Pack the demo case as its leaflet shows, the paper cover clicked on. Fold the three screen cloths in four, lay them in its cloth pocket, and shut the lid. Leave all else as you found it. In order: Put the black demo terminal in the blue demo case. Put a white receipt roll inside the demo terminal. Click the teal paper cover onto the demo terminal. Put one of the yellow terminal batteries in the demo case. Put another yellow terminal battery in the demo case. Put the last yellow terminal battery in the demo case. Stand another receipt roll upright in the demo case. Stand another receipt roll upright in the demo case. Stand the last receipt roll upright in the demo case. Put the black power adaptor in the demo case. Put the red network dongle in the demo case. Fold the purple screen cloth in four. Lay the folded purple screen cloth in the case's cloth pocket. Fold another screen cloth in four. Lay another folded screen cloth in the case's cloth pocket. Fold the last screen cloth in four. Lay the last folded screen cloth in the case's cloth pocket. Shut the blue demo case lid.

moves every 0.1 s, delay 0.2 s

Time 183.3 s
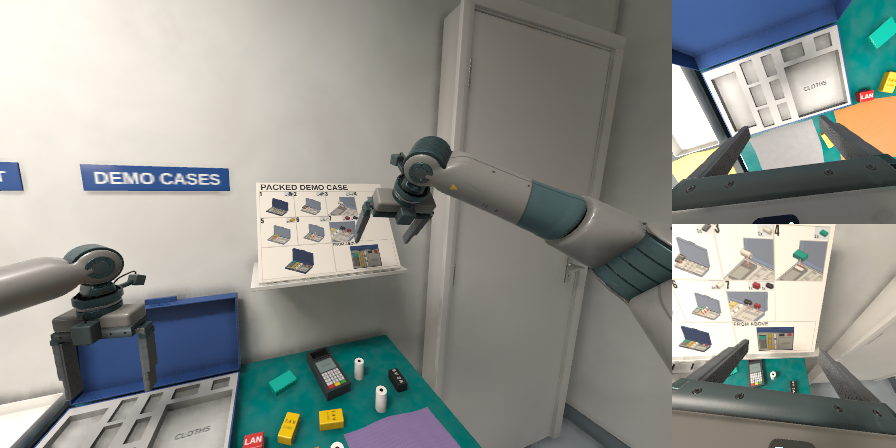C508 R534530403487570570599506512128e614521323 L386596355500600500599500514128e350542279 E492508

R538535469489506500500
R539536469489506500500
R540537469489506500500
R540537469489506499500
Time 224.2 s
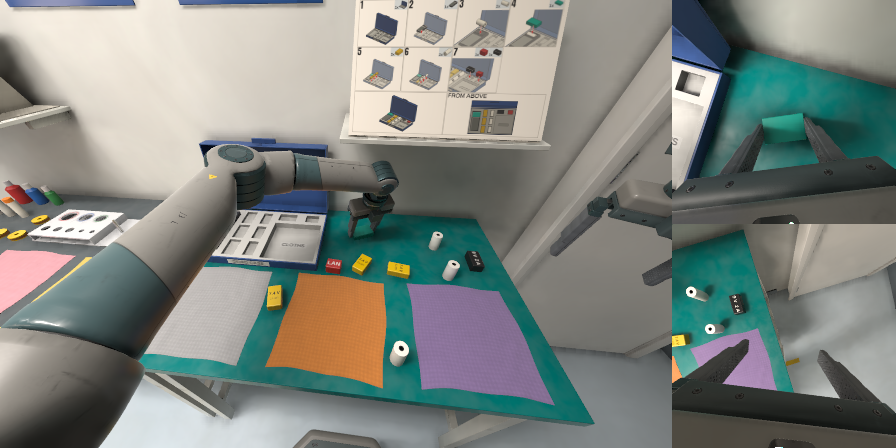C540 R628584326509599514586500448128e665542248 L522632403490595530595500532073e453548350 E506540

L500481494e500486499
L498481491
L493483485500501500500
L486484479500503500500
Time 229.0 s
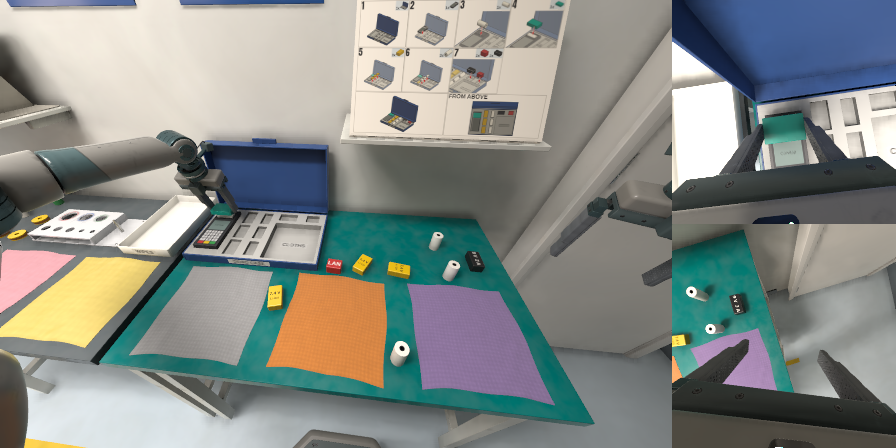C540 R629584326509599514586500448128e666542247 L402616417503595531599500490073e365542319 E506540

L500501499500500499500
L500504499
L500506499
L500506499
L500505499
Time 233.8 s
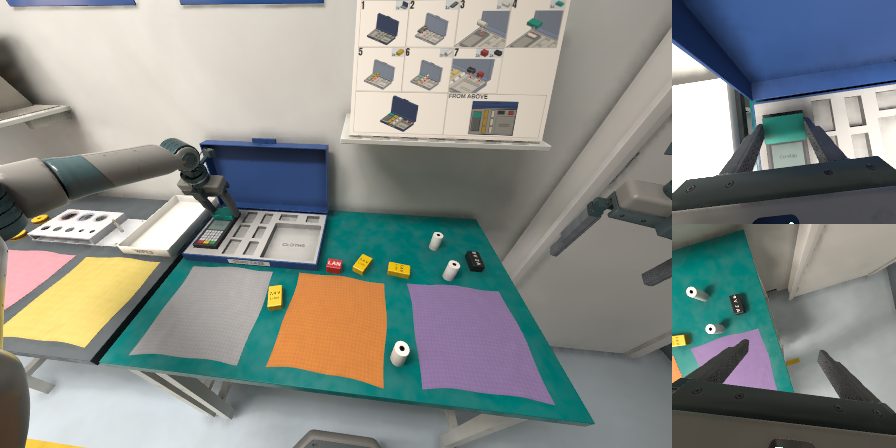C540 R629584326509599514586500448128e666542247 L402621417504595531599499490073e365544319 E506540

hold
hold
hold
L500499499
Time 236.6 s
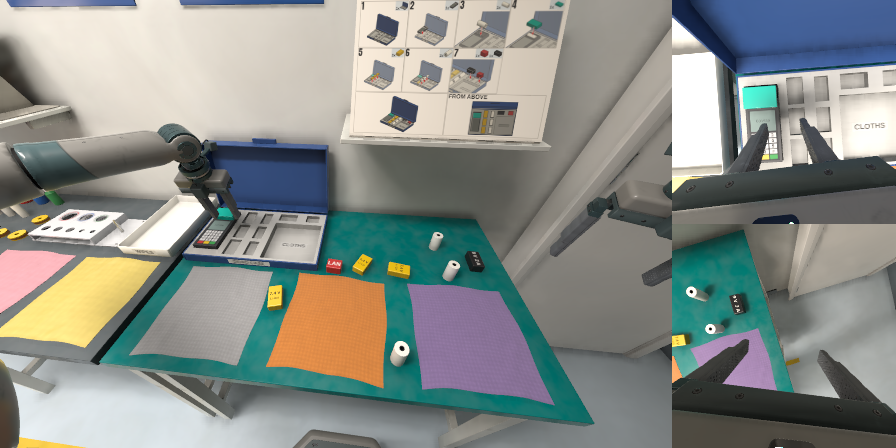C540 R629584327509599514586500448128e666542248 L415610396501598522600499499059e362537315 E506540

L533497457492495500500
L533497457492495500500
L532498457492494500500
L532499458492494499500
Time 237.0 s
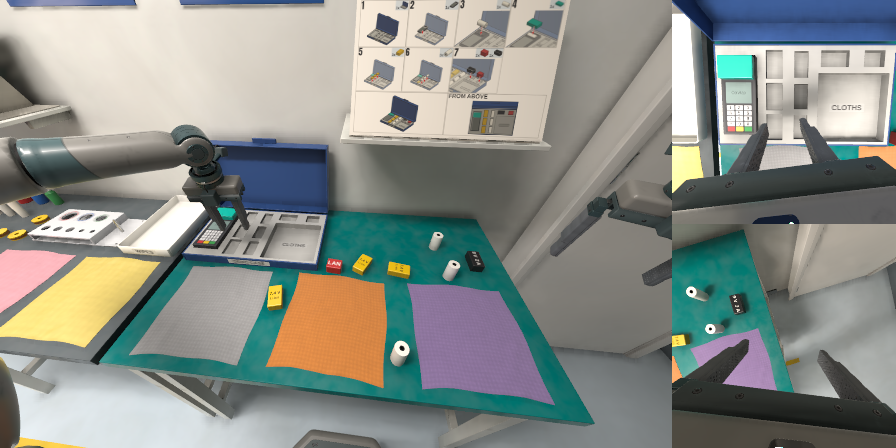C540 R629584327509599514586500448128e666542248 L427609380500599513600499506059e364534316 E506540

L531501459492494499500
L530503460492495499500e512496511
L528506462e513496511
L527508465497498500500
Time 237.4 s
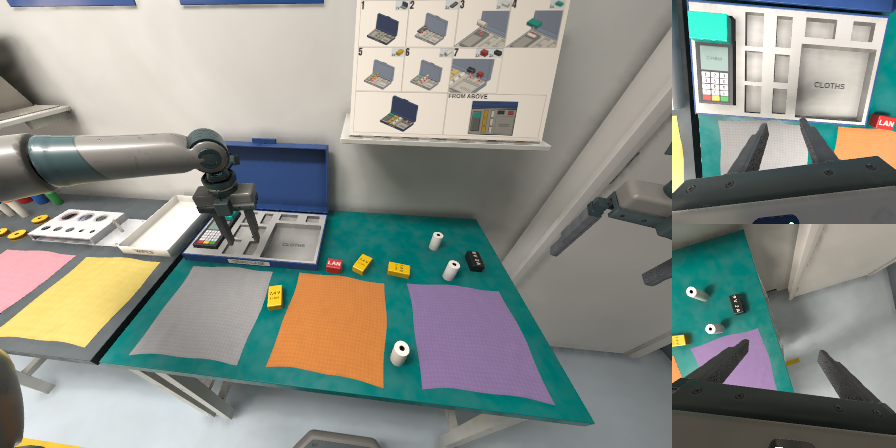C540 R629584327509599514586500448128e666542248 L439609365500600504599500514059e367533320 E506540

L525511466
L524513468
L523515469
L522516469
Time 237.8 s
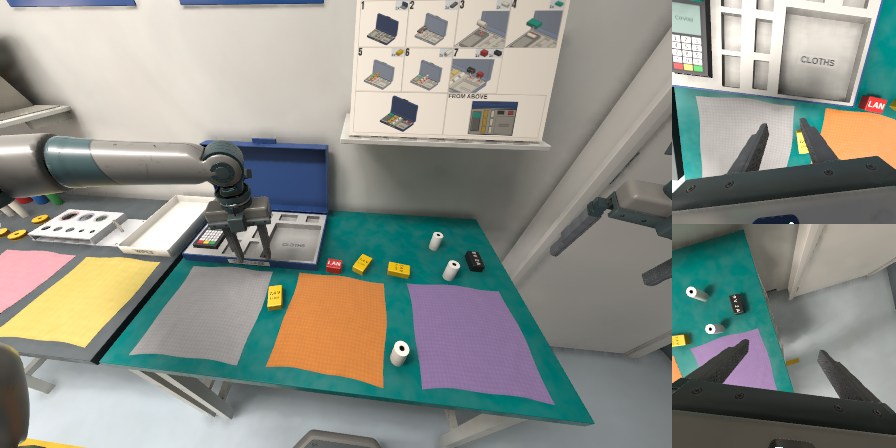C540 R629584327509599514586500448128e665542248 L449613353499600500599501516059e371532323 E506540

L522516469
L521515471
L514510480
L506504490
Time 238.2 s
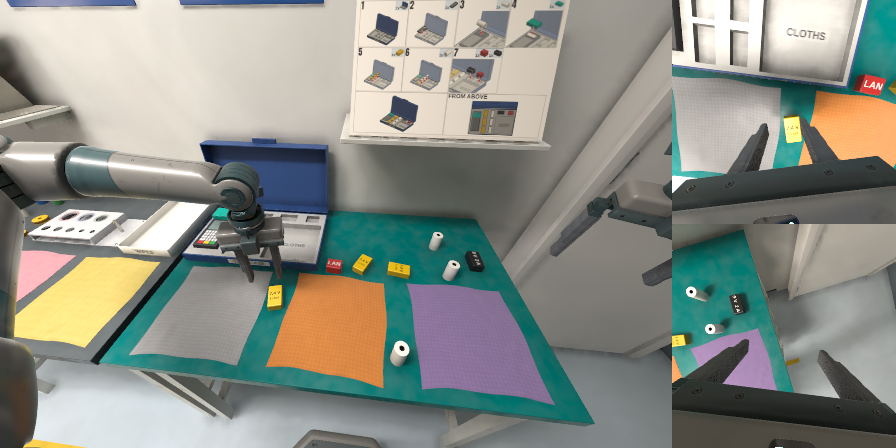C540 R629584327509599514586500448128e665542248 L457619342499600500599501516059e376535328 E506540

hold
L499500499
hold
hold
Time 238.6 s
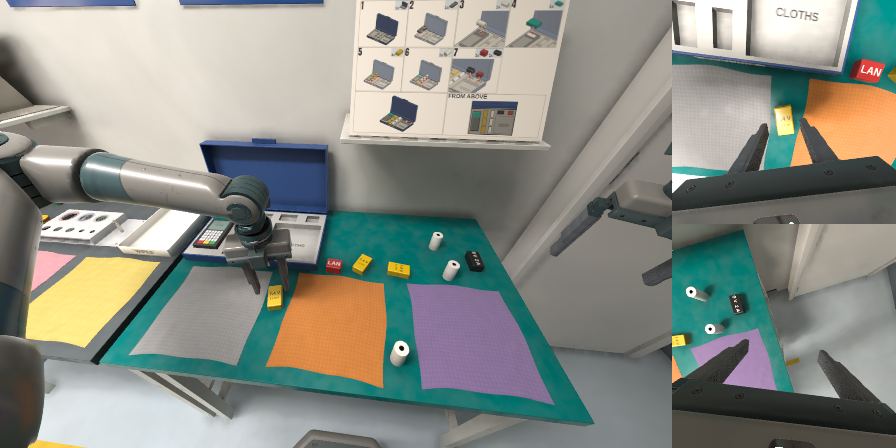C540 R629584327509599514586500448128e665542248 L460621338499600500599501516059e378535329 E506540

hold
L499507499e500501501
L499514499
L500520499501501499500
L500520499
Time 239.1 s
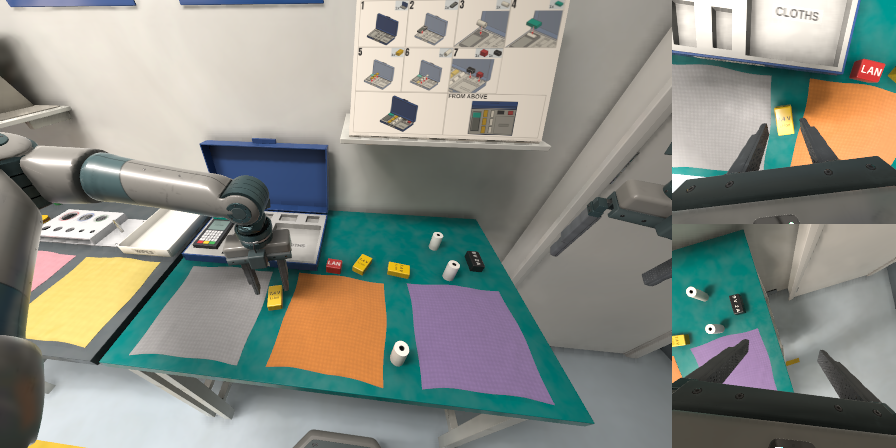C540 R629584327509599514586500448128e665542248 L460622338500600500599500516059e378536329 E506540

L499515499
L499510499
L500507499
L500506499500500500500
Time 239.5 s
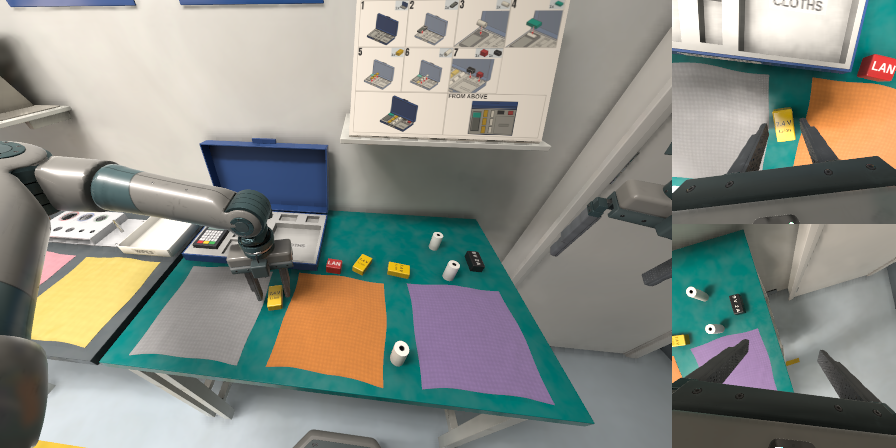C540 R629584327509599514586500448128e665542248 L460629338500600500599500515059e378540330 E506540

hold
hold
L499500499
L499500499500500500460
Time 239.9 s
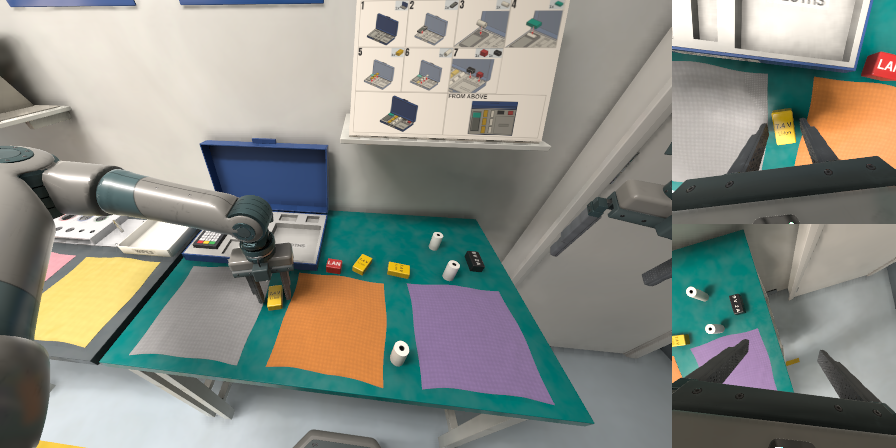C540 R629584327509599514586500448128e665542248 L460631338500600500599500515059e378541330 E506540

L499500499500500500460
L499499499500500500460
L499499499500500500490
L499499499500500500490
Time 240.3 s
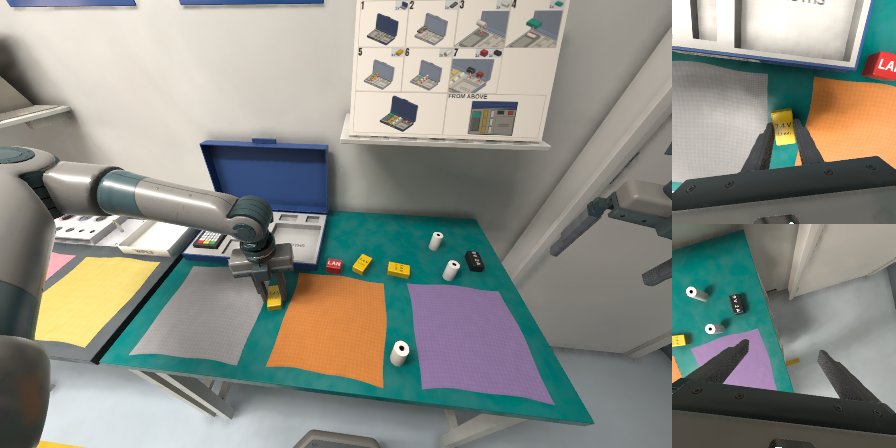C540 R629584327509599514586500448128e665542248 L460631338500600500599500515035e378541330 E506540

L499499499500500500490
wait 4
L500489500
L500479500
L500472499
L499471499
L497473502
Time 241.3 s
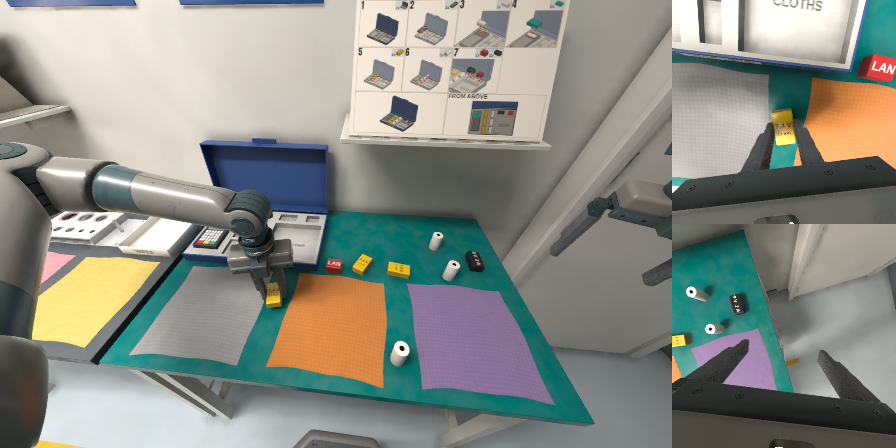C540 R629584327509599514586500448128e665542248 L460625338500600500599500515035e378538330 E506540

L495475508e495484494
L490482519500502500500
L484488531500504500500
L479495540500505500500
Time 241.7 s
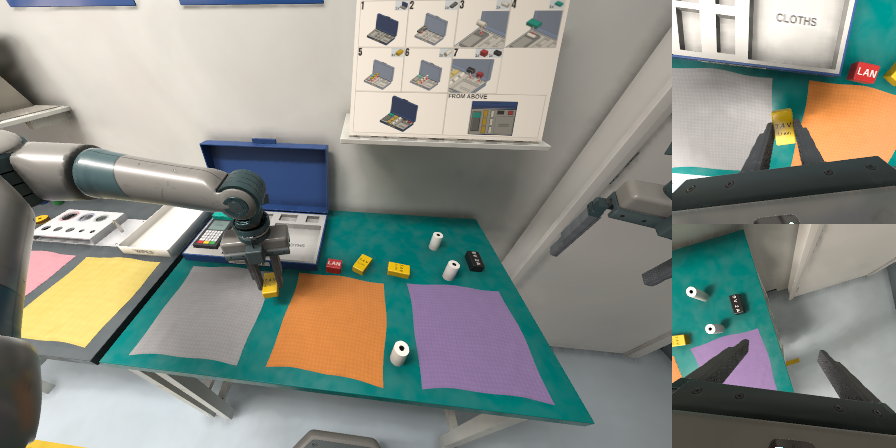C540 R629584327509599514586500448128e665542248 L458617341500600500599500514035e376533327 E506540

L476498546501505500500
L476499548501505500500
L476499548501505500500e498503499
L475499548501505500500e501502501
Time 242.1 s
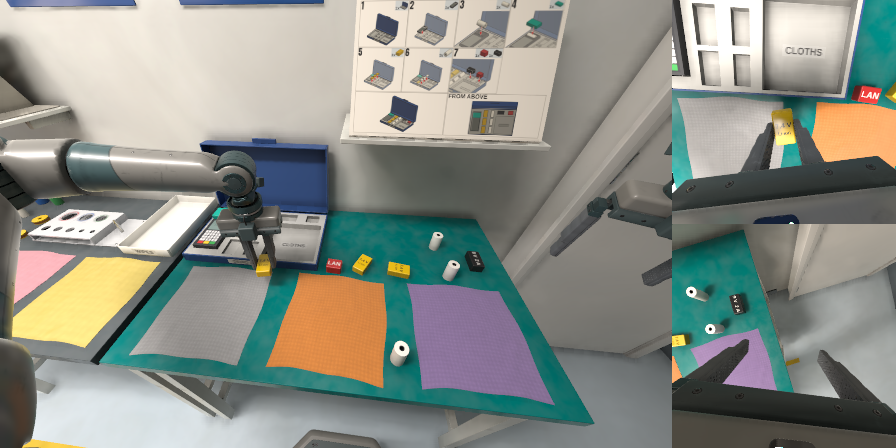C540 R629584327509599514586500448128e666542248 L451616357501600499600500508035e373534325 E506540

L475499549501505500500e503502503
L475499549501505500500
L475499549501505501500
L475499549501505501500
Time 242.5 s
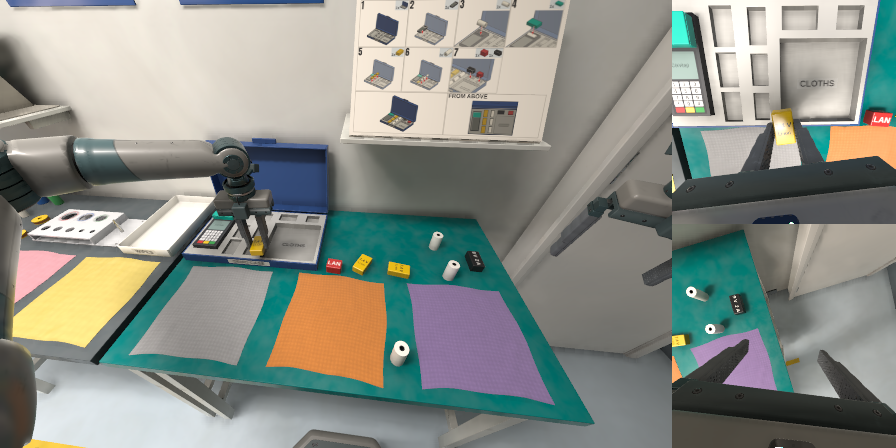C540 R629584327509599514586500448128e666542248 L442616375501600499600499502035e373535326 E506540

L476499549501505501500
L476499549501505500500
L476499549502505500500e519505515
L477500547502505500500e522503516
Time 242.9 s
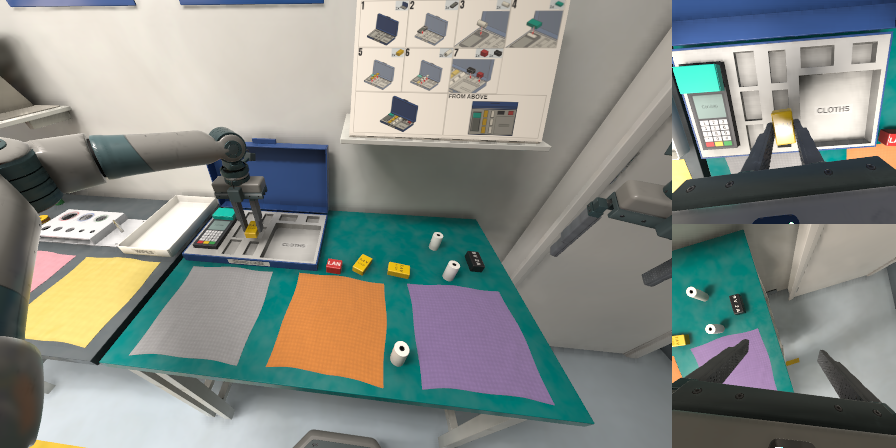C540 R629584326509599514586500448128e666542247 L433616393501600499600499495035e378538329 E506540

L478501544502504501500
L482505537501503501500
L486509529
L489513523
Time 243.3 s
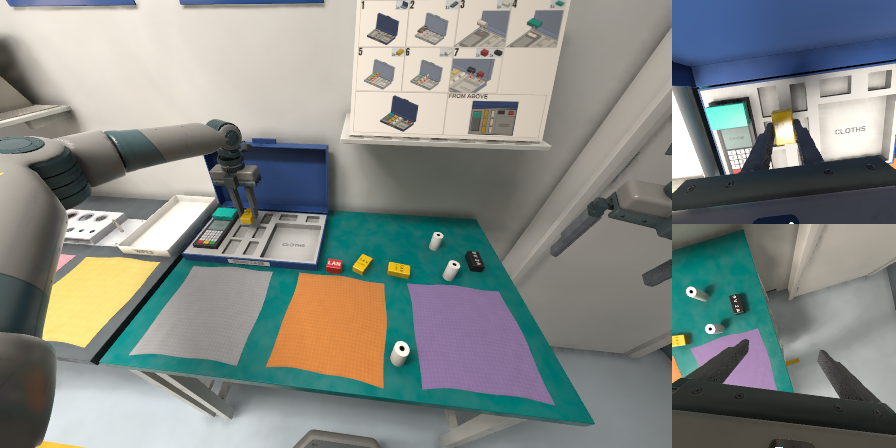C540 R629584326509599514586500448128e666542247 L425616409501600499599499490035e385539335 E506540

L491514518
L495510511
hold
hold
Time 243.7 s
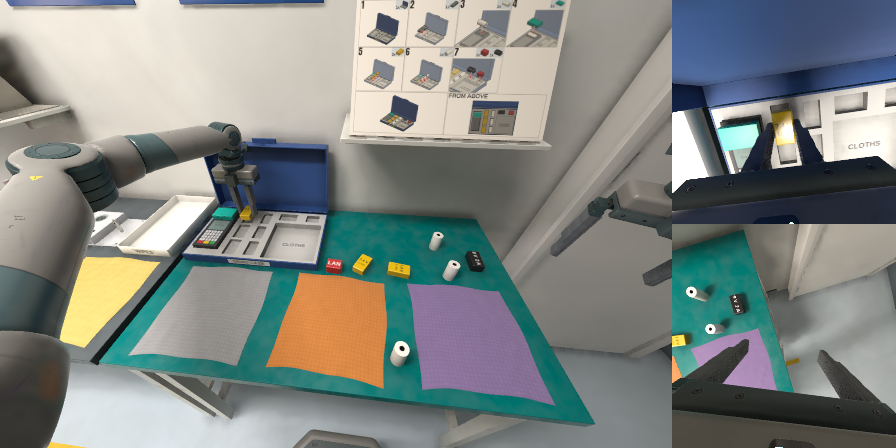C540 R629584326509599514586500448128e666542247 L422621417501600499599499489035e390543338 E506540

hold
hold
L499501500
L499504500
L499505500
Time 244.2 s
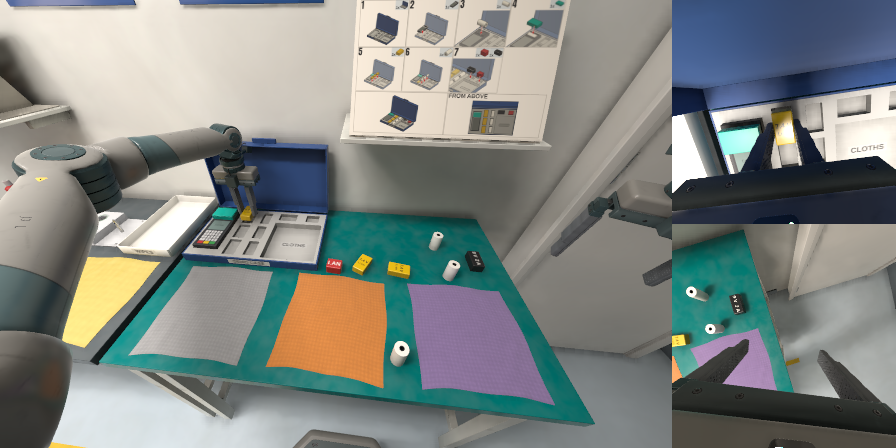C540 R629584326509599514586500448128e666542247 L422622417500600500599500489035e391543338 E506540

L499505499
L499504499
L500504498
L500504499
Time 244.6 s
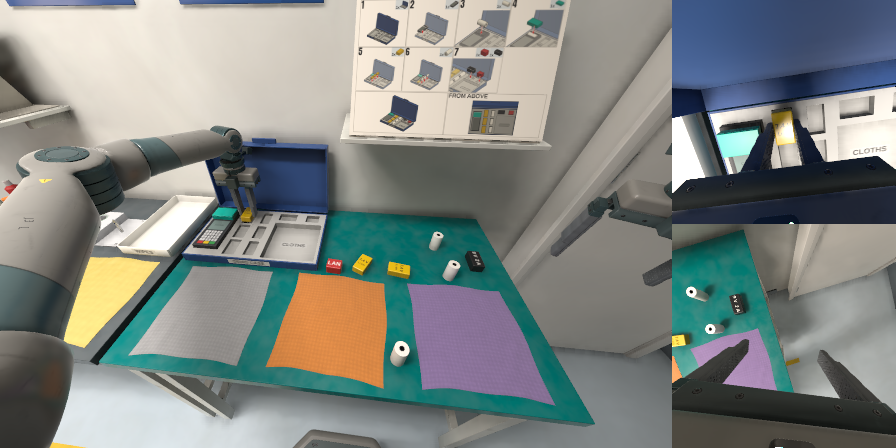C540 R629584326509599514586500448128e666542247 L422623417500600500599500489035e391545338 E506540

L500504499
hold
hold
hold
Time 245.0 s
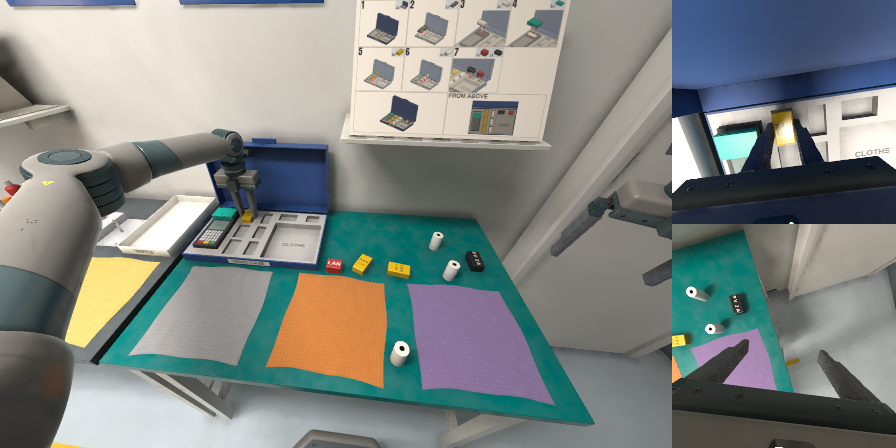C540 R629584326509599514586500448128e666542247 L422625417500600500599500489035e391546338 E506540

L499499499500500500510
L499499499500500500509
hold
hold
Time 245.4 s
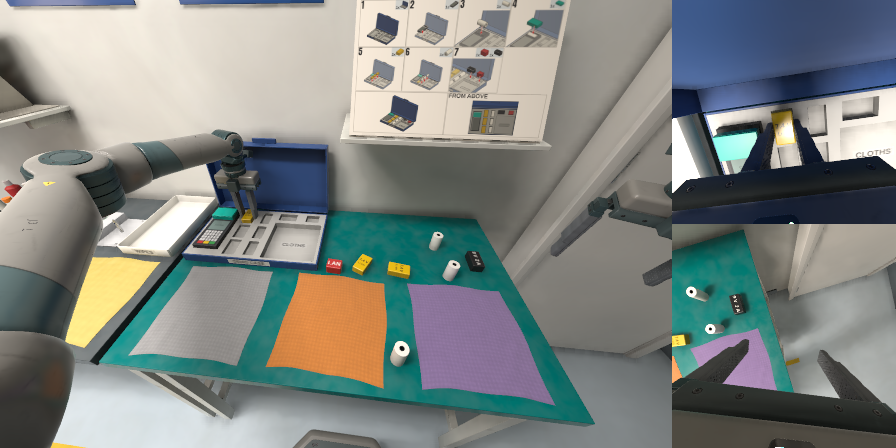C540 R629584326509599514586500448128e666542247 L422626417500600500599500489045e391546338 E506540

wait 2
L500489497
L500479496
L501472494e497484496
L504474491501500500512
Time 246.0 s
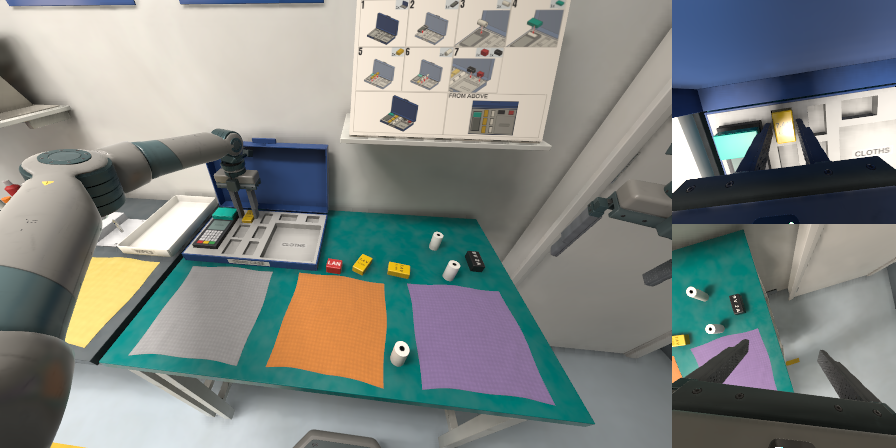C540 R629584326509599514586500448128e666542247 L422622417500600500599500489044e390544338 E506540

L516481483501503499500
L529488475502506499500
L539493468502508499500
L543495464503509499500e492492494
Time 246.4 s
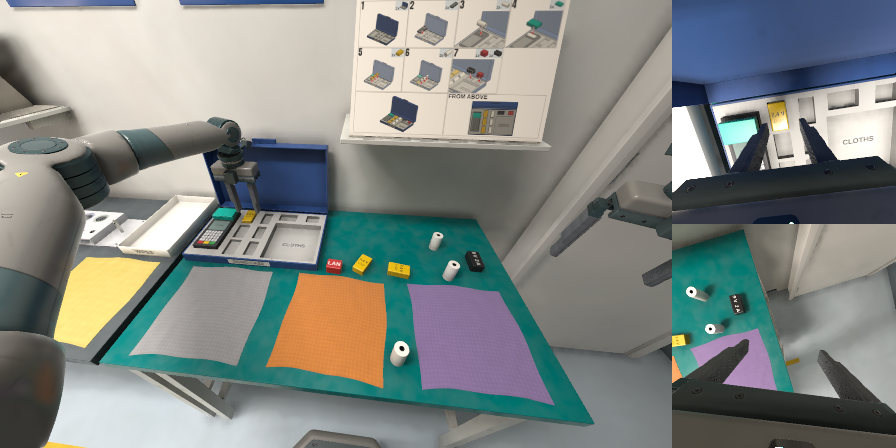C540 R629584326509599514586500448128e666542247 L427615412501600501599499486056e387539335 E506540

L545496462503509498500
L546496463503509498500
L546496463502509498500
L546497463502509498500
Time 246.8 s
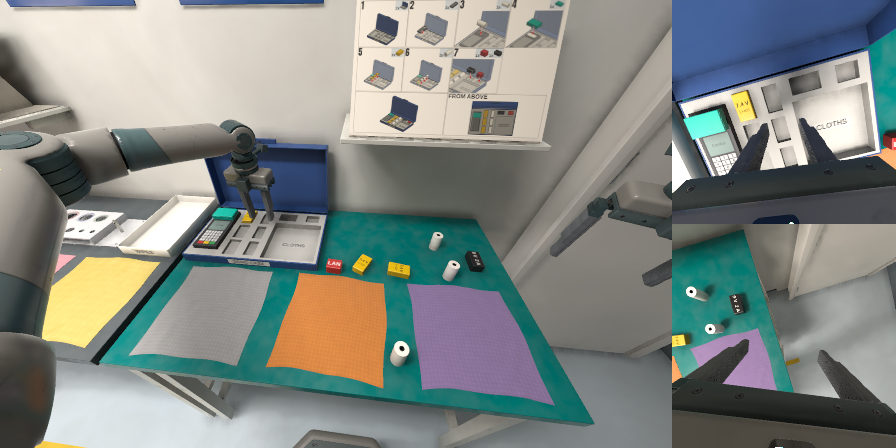C540 R629584326509599514586500448128e665542247 L443614399502600506597499475056e383536333 E506540

L546497464502509498500e510494505
L546498466502509499500
L547499469503510499500
L548500471503509498500
